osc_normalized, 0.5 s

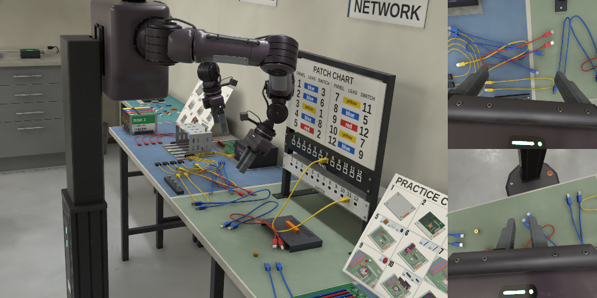R 359 -158 219, -51 9 -86, 17 99 0, 23. L 445 198 258, 25 -5 -97, -18 -98 0, 110. Base. Camera -387 -1567 805, 41 85 -31, 91 -42 4

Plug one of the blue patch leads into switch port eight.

[0.046, 0.070, -0.502, -0.004, -0.037, 0.553, 0.58, 0.001, 0.005, -0.001, 0.000, 0.000, 0.000, -1.00, 0.000, 0.000, 0.000]
